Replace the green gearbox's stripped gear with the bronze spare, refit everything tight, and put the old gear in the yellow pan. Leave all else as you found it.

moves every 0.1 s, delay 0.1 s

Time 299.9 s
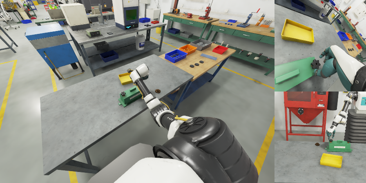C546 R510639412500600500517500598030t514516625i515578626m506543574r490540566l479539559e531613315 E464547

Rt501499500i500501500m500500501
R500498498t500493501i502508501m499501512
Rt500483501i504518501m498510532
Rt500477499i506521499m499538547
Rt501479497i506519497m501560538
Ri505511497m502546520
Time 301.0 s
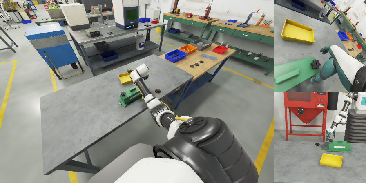C546 R510639412500600500517500598096t516488623i524606624m506606625r490540566l479539559e531613315 E464547

R509503499500497500500i500483501
R520509500500494500500t500516501m500488500
R532515500500490500500t500510500i500490500m500488500
R541520501500487500500t500511500i500487500m500488500
R545522501501486500500t500513500i500487500m500488500
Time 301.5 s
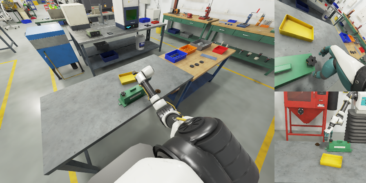C546 R521646413501600499505501600061t515509625i524583626m506587625r490540566l479539559e545613313 E464547

R546523501501486501500t500511500i500490500m500488500
R546523500500486501500t500502500m500493500
R545522501500486500500t500502500m500495500
R545522501501486500500i500499500m500499500
R538518501501489500500t501509498i500496499m500496499r500500499l500500499
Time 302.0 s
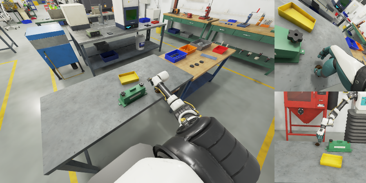C546 R544658414500600500480500598041t515518625i524574625m506576625r490540566l479539559e565607311 E464547

R527512500501492500500t500503499i500498499m500498499r500499500l499500500
R515506500500495500500t500501500i500501500m500498500r500500501l500500501
R506502499t499497501r500500501l500500501
Ri500502501
Rt500499500
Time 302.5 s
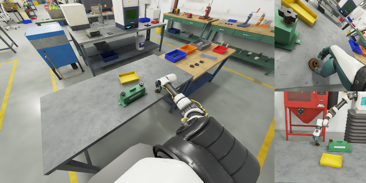C546 R552662414500600500472500596038t515520625i524574625m506573625r490540566l479539560e568605311 E464547

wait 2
R499503499
R498509499
R498512499
R498512499
R499506499
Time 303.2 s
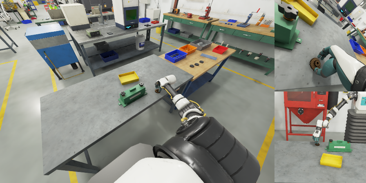C546 R551666414500600500473500596038t515520624i524574626m506573625r490540566l479539560e565606312 E464547

hold
hold
Rt500505500i500494500m500495500
hold
Rt500505500i500494500m500495500
Rt500504500i500494500m500495500
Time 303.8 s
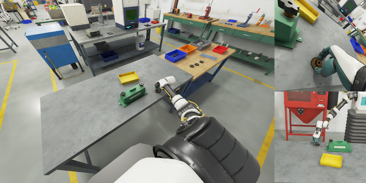C546 R551668414500600500473500596029t515524624i524568626m506569625r490540566l479539560e565606312 E464547

Rt500504500i500494500m500495500
Rt500504500i500494500m500495500
Rt500499500i500499499m500495500
Rt500503499i499496499m500499499
Rt501509497i499494498m500497498r500500498l500500498
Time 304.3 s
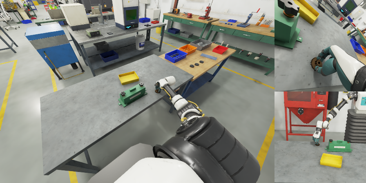C546 R551668414500600500473500596023t515526625i524564626m506563626r490540566l479539560e565606312 E464547

Rt501515496i499492498m500496498r500500497l501500497
Rt501511498i499494499m500497499
Rm500497499r500500497l501501497
Ri499494498r500500497
Rl501500498
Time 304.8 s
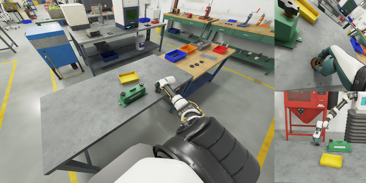C546 R551668414500600500473500596020t515528624i524563626m506563625r490540562l479539556e565606312 E464547

Rr500500497l500500498
hold
R500495499r500501497l500500498
R500488499
R500477499r500501498l500501498
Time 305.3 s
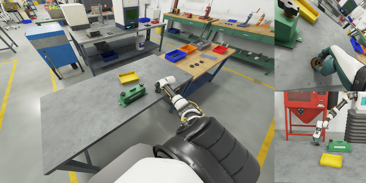C547 R551666414500600500473500596020t515528624i524563625m506563625r490541558l479540553e566606311 E464547

R499465499t501511497m500496498
R498455498t501512496i499493498m500495498r499501498
R494449499t502514496l500501499
R484452500r500501499
R470461501i498492498r500502499l500501499
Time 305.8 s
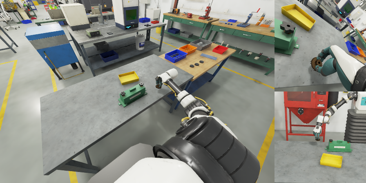C546 R549647414500600500473500596019t515529624i525563625m506563625r490542556l478541551e574600312 E464547

R457471502
R450479503
R447483504
R447485503
R449486503
